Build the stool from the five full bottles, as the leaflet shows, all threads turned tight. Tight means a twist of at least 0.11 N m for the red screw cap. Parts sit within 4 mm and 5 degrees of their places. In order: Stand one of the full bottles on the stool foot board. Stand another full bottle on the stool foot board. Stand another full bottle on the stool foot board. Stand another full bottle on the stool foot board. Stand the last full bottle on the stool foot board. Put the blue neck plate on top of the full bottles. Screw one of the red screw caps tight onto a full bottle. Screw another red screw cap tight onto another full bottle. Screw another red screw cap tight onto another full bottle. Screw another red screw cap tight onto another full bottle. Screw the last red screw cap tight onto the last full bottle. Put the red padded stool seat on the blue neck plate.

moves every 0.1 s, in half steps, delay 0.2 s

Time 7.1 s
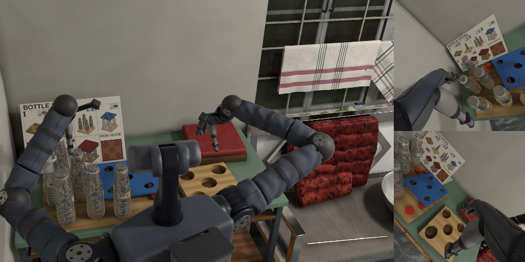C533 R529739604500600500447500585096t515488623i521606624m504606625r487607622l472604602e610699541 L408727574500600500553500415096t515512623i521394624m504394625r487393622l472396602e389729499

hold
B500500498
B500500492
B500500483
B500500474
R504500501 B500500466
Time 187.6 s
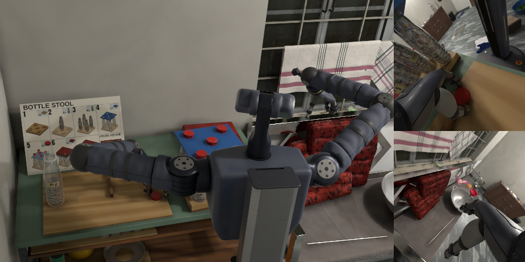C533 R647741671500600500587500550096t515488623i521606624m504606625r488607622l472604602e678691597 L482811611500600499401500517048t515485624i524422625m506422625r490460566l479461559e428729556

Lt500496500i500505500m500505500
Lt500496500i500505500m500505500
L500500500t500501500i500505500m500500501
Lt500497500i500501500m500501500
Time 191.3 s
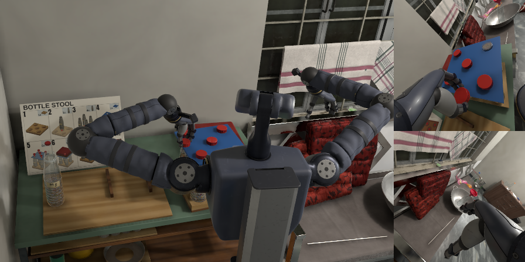C533 R647741671501600500587500550096t515488623i521606624m504606625r488607622l472604602e678691597 L513747615500600499457499410035t515479624i524430625m506429625r490457556l478458551e433701557

L581500511500426498500e621400616
L586500510500422498500e648412613
L592500509500418500500
L594500511500416500500
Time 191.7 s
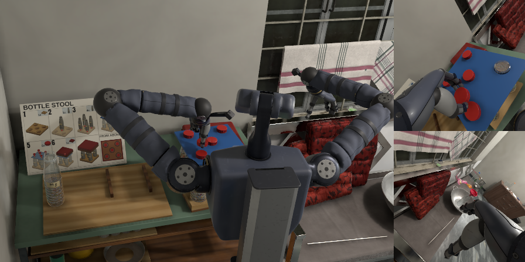C533 R647741671500600500587500550096t515488623i521606624m504606625r488607622l472604602e678691597 L530747617500600499509499400035t515479624i524430625m506429625r490457556l478458551e459678581

L596502510500416500500
L582506507500426500500
L558510505502444500500e613488515
L532510504500466500500e572488497
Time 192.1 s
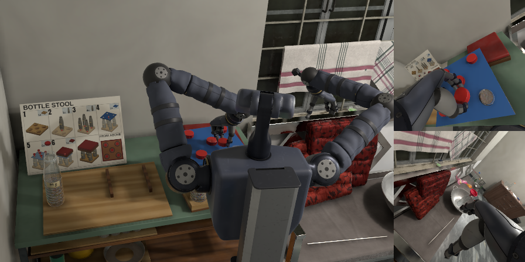C533 R647742671500600500587500550096t515488623i521606624m504606625r488607622l472604602e678691597 L551747619500600499566499425035t515479624i524430625m506429625r490457556l478458551e496669593

L512504502500486498500
hold
L498500500
hold
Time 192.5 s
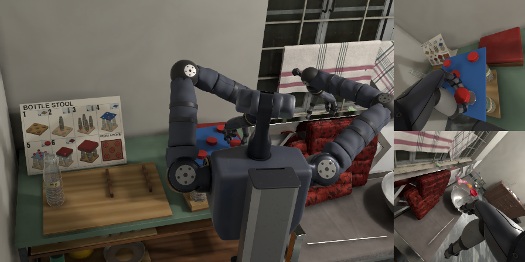C533 R647741671500600500587500550096t515488623i521606624m504606625r488607622l472604602e678691597 L557748620500600500581500442035t515479624i524430625m506429625r490457556l478458551e505667593

L504500501t502476494i498513497m500512496
L509500504t502475493m500513496
L509508504t502474493
L504520503
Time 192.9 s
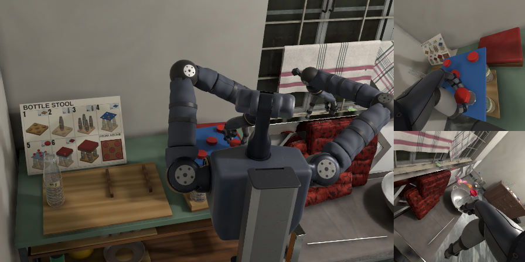C533 R647741671500600500587500550096t515488623i521606624m504606625r488607622l472604602e678691597 L557748620501600500581500441035t515479624i524431625m506429625r490457556l478458551e506668593

L500524500e502522523
L500520500e497526526
L500514500e499520518
L500510498
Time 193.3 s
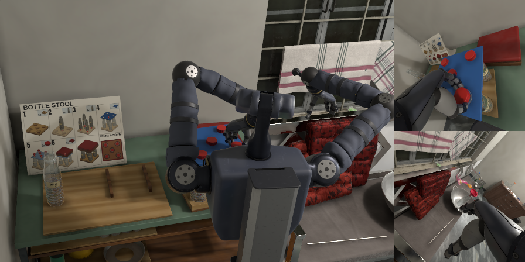C533 R647741671500600500587500550096t515488623i521606624m504606625r488607622l472604602e678691597 L558752620500600500581500441034t515479624i524431625m506429626r490457556l478458551e507671597

L500508498500500500500
L498512498e500514512
L498512500498510500500e491516515
L498512500498530500500e478510508
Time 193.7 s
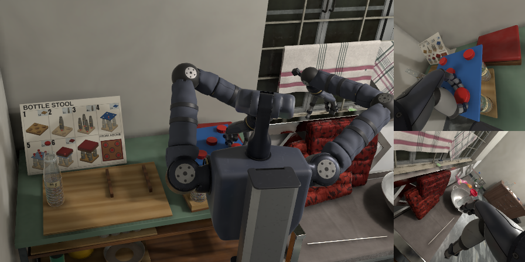C533 R647741671500600500587500550096t515488623i521606624m504606625r488607622l472604602e678691597 L559754620500600501581500441034t515479624i524431625m506430625r490457556l478458551e506673599

L500512500498556500500e457518510
L500514498498580500500e433524510
L498514500498594500500
L498514500498598500500
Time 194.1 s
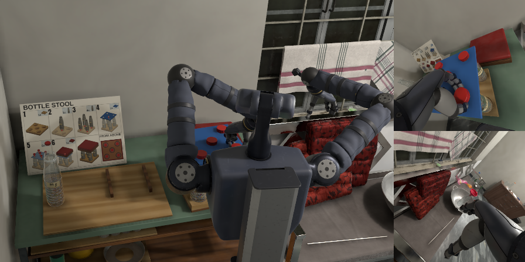C533 R647742671500600500587500550096t515488623i521606624m504606625r488607622l472604602e678691597 L559754620500600500560500420034t515479624i524431625m506430625r490457556l478458551e497676600

L498514498498598500500
L498514498498598500500e398548489
L498514498500598500500e403552484
L498514498500600500500e409562485
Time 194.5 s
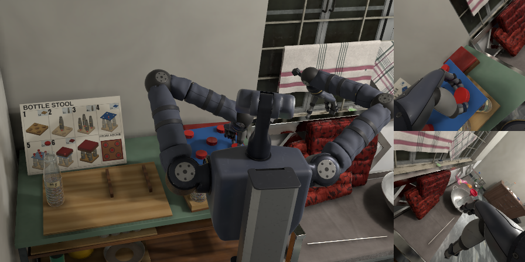C533 R647741671500600500587500550096t515488623i521606624m504606625r488607622l472604602e678691597 L559754620500600500491500400034t515479624i524431625m506430625r490457556l478458551e476684599

L498514500498596500500e425566488
L498514500498588500500
L498514500498584500500
L498514500498582500500e474588520
